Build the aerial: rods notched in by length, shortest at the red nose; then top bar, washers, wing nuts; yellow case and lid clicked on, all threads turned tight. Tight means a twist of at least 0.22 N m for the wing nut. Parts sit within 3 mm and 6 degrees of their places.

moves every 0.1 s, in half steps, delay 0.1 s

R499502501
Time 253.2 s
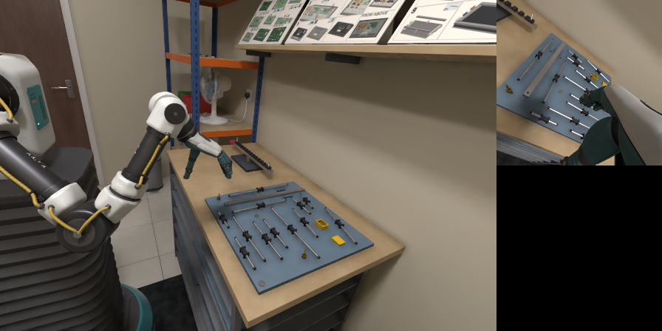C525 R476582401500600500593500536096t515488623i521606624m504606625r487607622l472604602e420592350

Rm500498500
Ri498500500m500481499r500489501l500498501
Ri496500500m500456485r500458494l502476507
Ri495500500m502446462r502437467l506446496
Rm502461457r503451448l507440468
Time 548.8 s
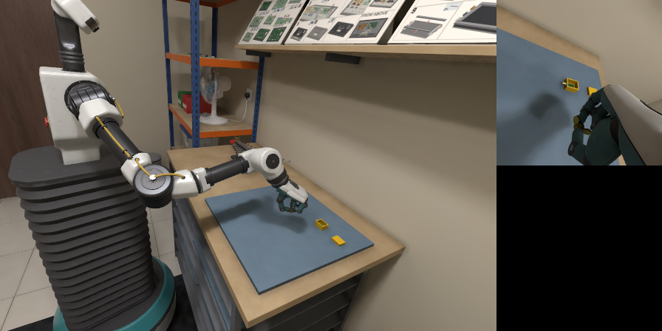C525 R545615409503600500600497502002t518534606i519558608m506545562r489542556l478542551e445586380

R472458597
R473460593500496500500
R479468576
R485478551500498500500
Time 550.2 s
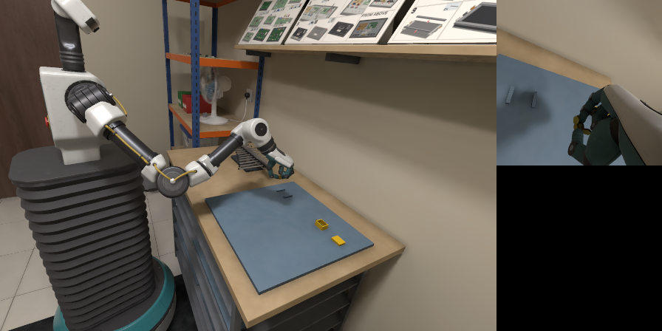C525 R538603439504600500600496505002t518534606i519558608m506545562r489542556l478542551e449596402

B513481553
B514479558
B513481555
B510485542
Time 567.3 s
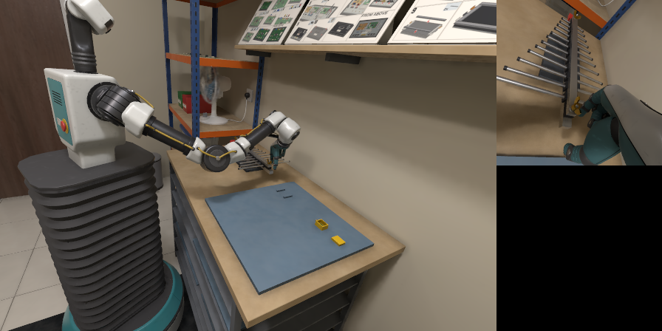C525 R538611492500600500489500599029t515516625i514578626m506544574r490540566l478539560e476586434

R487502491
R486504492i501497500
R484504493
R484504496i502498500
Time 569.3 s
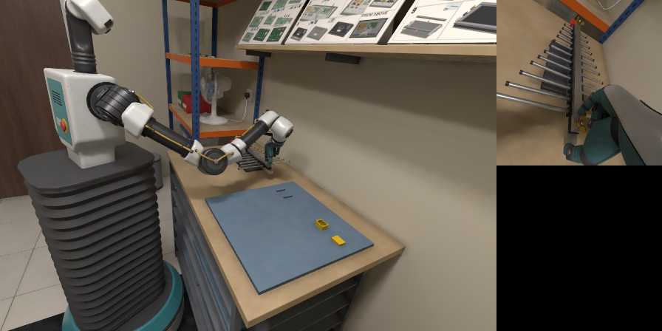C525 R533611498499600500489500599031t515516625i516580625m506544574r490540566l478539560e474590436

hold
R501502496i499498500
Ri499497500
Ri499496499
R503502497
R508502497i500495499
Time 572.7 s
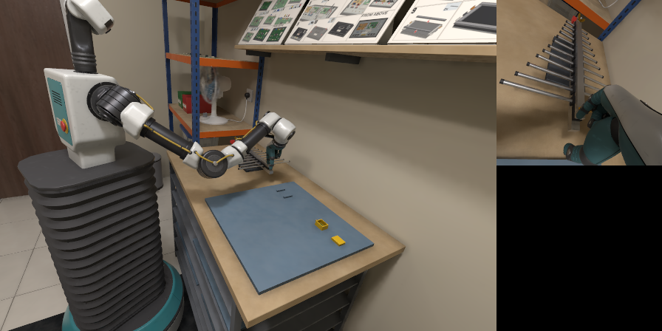C525 R533611491500600500489500599027t515516625i516573625m506544574r490540566l478539560e475589429

R489504509i500505501
R490504510
R493504510i500505500
R495504512i500505500
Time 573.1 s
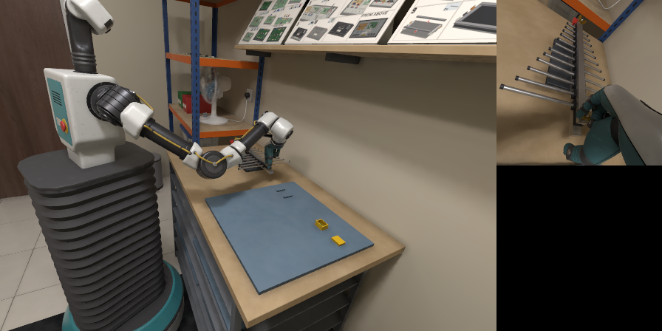C525 R532611493499600500489500599028t515516625i516575626m506544574r490540566l478539560e474590430

R496502513i500506499
R499502513
R503502511
R506502508i499504500
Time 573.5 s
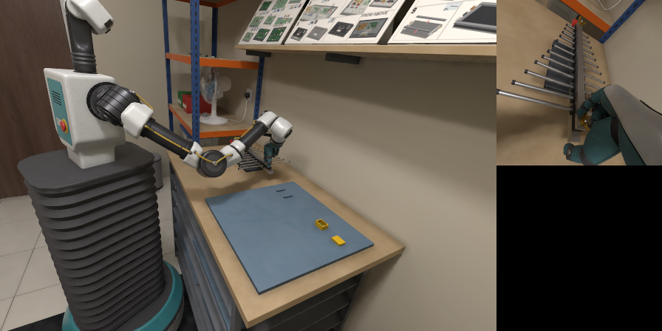C525 R531611496499600500489500599030t515516625i516578625m506544574r490540566l478539560e474590432

R506502508i499503500
R507502507
R509502505
R510502504i499500501
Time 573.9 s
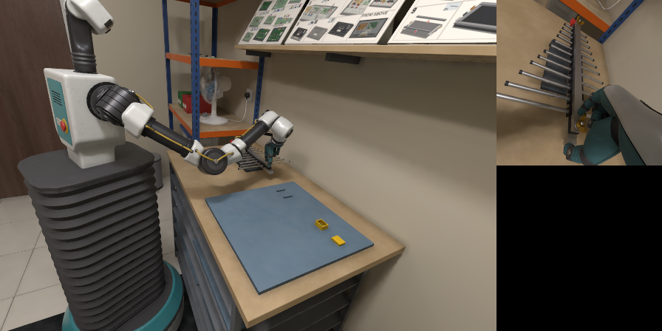C525 R533612498499600500489500599030t515516625i516579625m506544574r490540566l478539560e474590436

R511502502
R514502500
R514502497i498500500
R514502497i498499499
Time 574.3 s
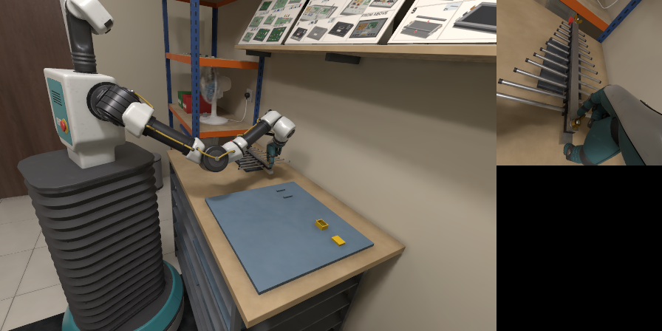C525 R535612499499600500489500599030t515516625i515579626m506544574r490540566l478539560e475588439

R511502494i499499499
R511502491
R512502490i500498500
R511502488
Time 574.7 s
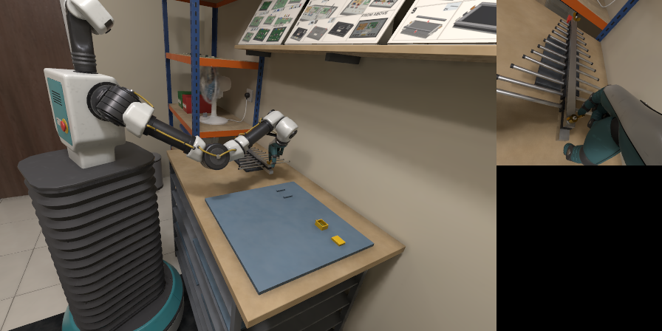C525 R537612498499600500489500599030t515516625i514579625m506544574r490540566l478539560e476586440

R509502487
R508502486i500497500
R505502486
R502502483i500496500
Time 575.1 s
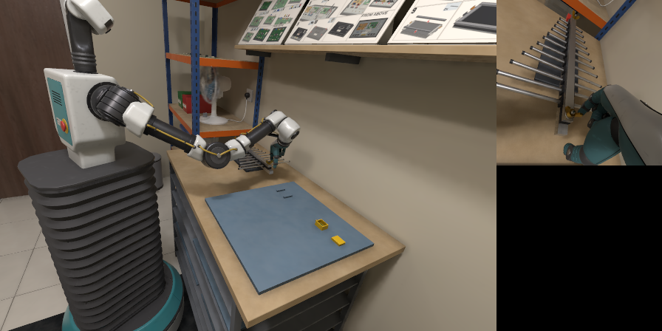C525 R539612496499600500489500599030t515516625i514580625m506544574r490540566l478539560e476585439

R499502483
R499502483i500495500
R498502485i501494500
R495502485i501494499
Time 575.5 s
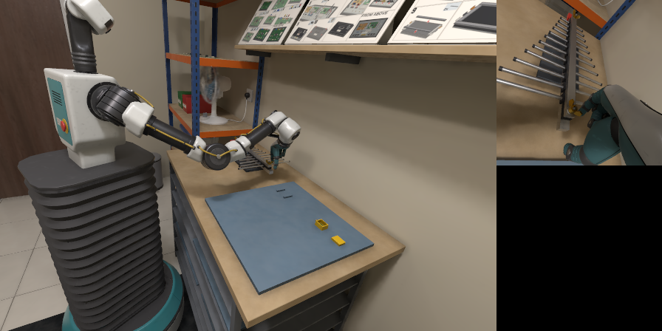C525 R539611494499600500489500599031t515516625i514580626m506544574r490540566l478539560e477585437

R494504483i501493499
R492504485
R490502488
R487502491i501495500
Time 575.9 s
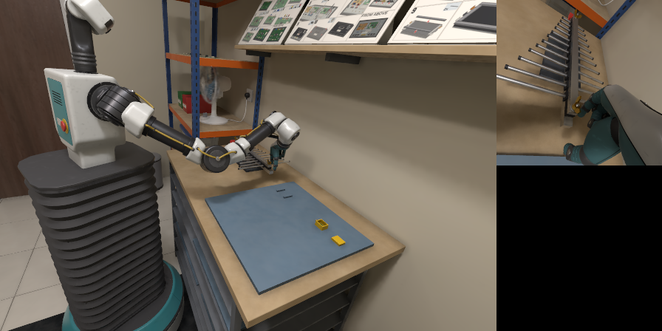C525 R538612492500600500489500599029t515516625i514577625m506544574r490540566l478539560e476586434

R487502491
R486502492i502497500
R483504495
R483504498i502499500
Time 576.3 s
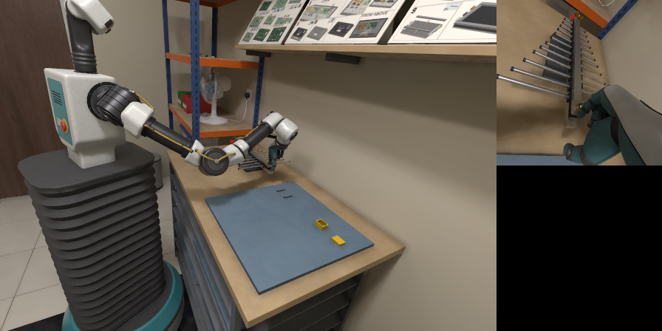C525 R536611491500600500489500599028t515516625i515574625m506544574r490540566l478539560e476588431

R485504502i501500500
R486504503i501502500
R486504506
R486504506i500504501
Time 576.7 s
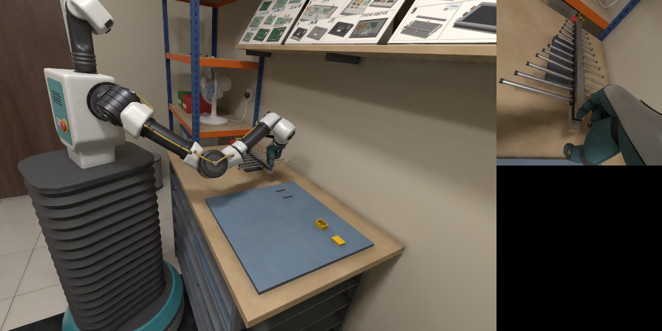C525 R534611491500600500489500599027t515516625i516573625m506544574r490540566l478539560e475589429

R489504509i500505501
R490504510i500506501
R492504512
R495504512i500506500
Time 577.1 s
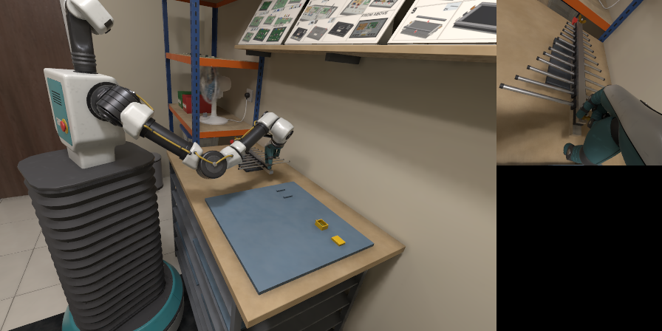C525 R532612493499600500489500599028t515516625i516575626m506544574r490540566l478539560e474590430

R496502513
R498502514i500506500
R500502514
R505502510i499504500
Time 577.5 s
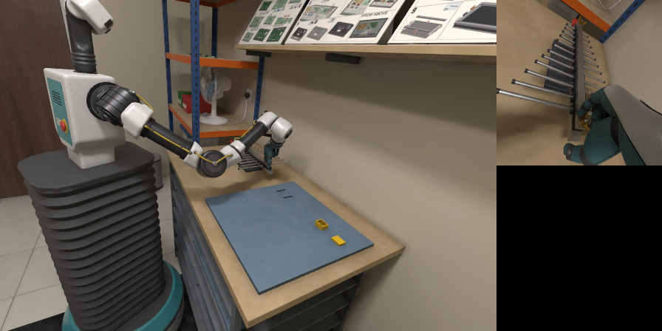C525 R531612496499600500489500599030t515516625i516578626m506544574r490540566l478539560e474591432

R507502507
R507502507
R510502507i499501500
R510502504
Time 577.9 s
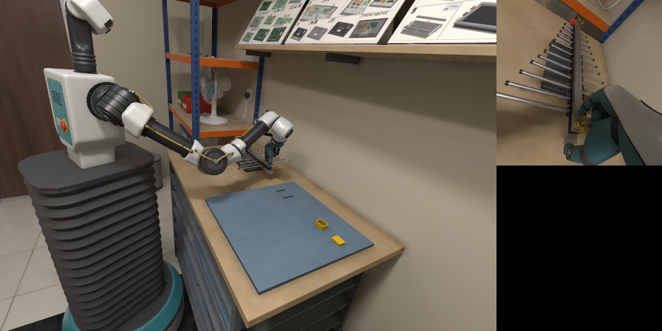C525 R533612498499600500489500599030t515516625i516579626m506544574r490540566l478539560e474590436

R511502502i499500500
R508502500
Ri499500500
R503502497
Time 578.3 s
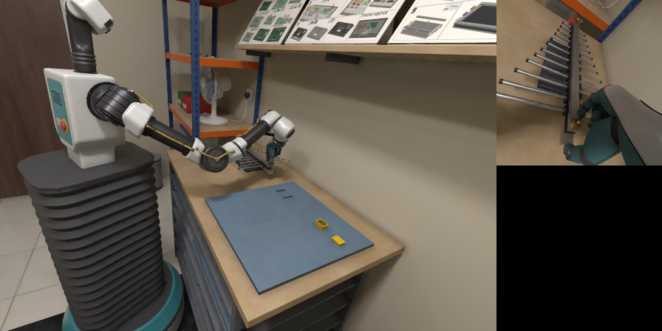C525 R534612499499600500489500599030t515516625i515578626m506544574r490540566l478539560e475588438

hold
hold
hold
R503502497
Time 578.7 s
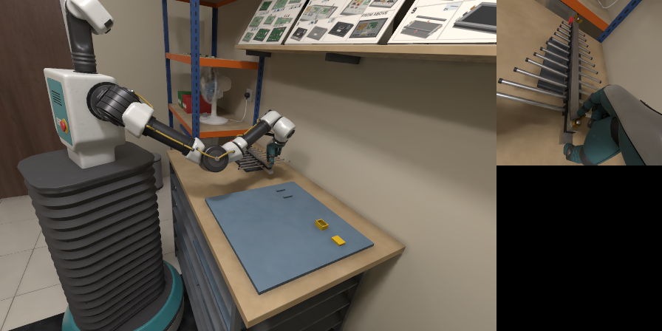C525 R535612499499600500489500599030t515516625i515578626m506544574r490540566l478539560e475588439

R506502497i498500500
R510502495
R513502495
R510502495i499499499
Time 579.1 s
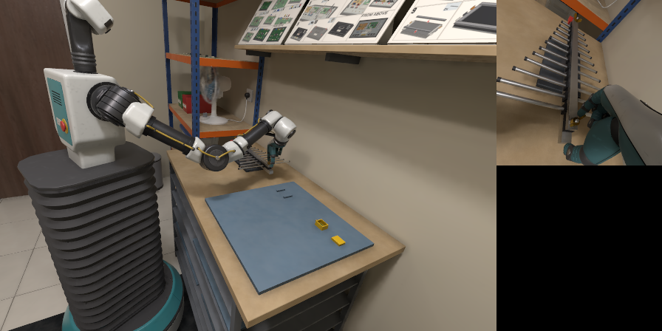C525 R536612499499600500489500599030t515516625i514578626m506544574r490540566l478539560e475587439

hold
hold
R499502504500498500500t500504500i500499500
R495502512500496500500t500512500i500500501
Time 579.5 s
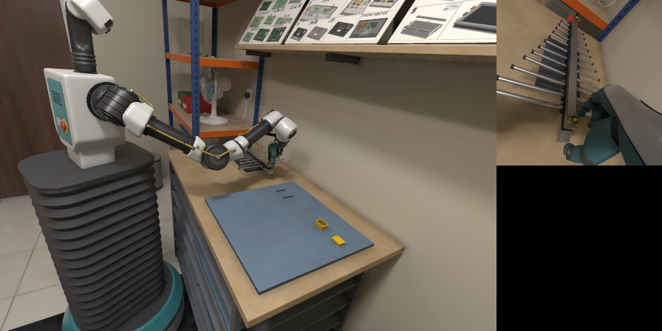C525 R536612499499600500488500599030t515516625i514578625m506544574r490540566l478539560e475587440

R491502516500494500500t500512500
R489502512t500505500i500499500
R492502506t500503499i501491499m500500499r500500499l501500499
R497502500501498499500t500503500i500494500m499500500r499500500l501500500
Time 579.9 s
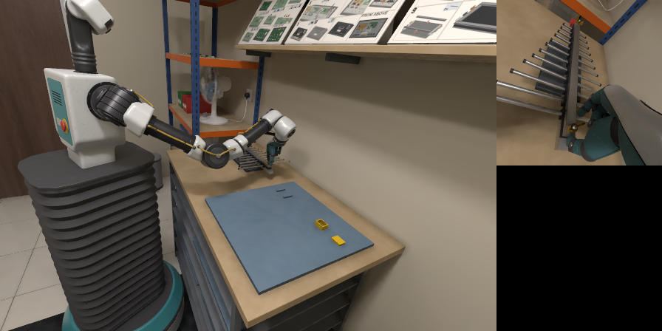C525 R535612502499600499485500599018t515527625i515577625m506544574r490540566l478539560e475586443

Ri500488500r499500500
R500502497500500500500t500503499i500497499r500500499
Rt501511497i502489497m500500498r500500498l500500498
Rt500500499i500498500m500500501r501500500l500500501
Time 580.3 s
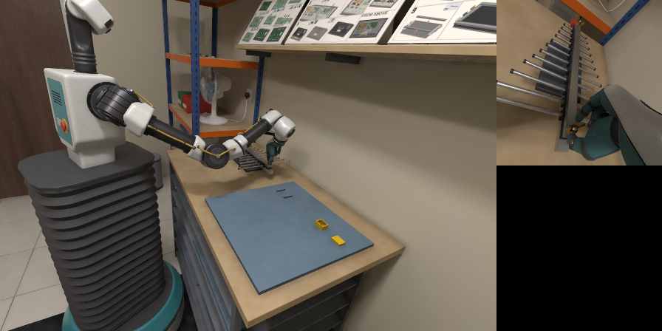C525 R535612502500600499485501599009t515531624i515567625m506544574r490540565l479539559e475587443

Rt500504499i500493499m501500499r500500499l500500499
R500502497t500502500i500496500m500500498r500501498l500501498
Rt501504499i501495499m500500497r500500497l501500497
Ri500498500m500500497r500501498l501501498
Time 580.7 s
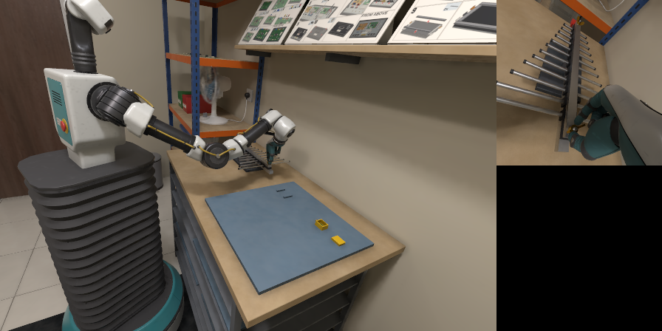C525 R535612502500600499485501599003t515534623i516560624m506543571r490541563l478540557e475587443

R500502497500508500500r500500498
R500502497500522500500t500503500
R498502496500534500500i500498500r500500499l500500499
R500502497503540500500t500504499m500500499
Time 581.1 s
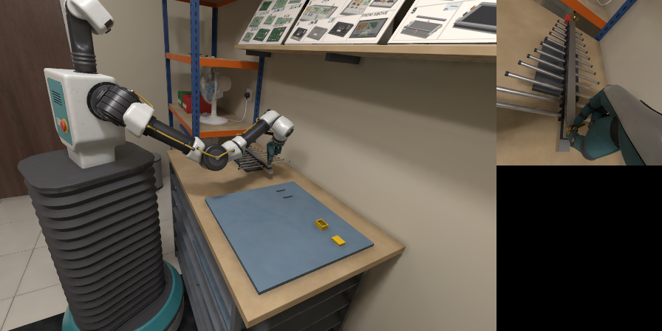C525 R535612502500600499495501600002t515534623i516560624m506543569r490541561l479540556e474588442

R500502497503540500500t501506499i500495499m500500498r500501498l500500498
R500504497500540500500i500496499m500500497r500501497
R500504497500540500500t502504499i500498499l500501498
R500504497500540500500t502503500i500499500m500501499
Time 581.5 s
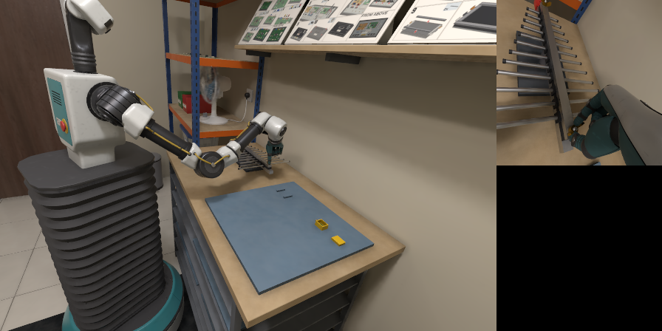C525 R535612502500600500523500597002t513535624i516559625m506544567r490542559l479540554e471594437

R500504497500540500500t502503500r500500501l500500501
R500502497500540500500t503502500i500500501m500500502r500500502
R500504497500540500500t503502500m500499503r500499503l501499502
R500504497500540500500t503500500i499501500m500499503l501499502
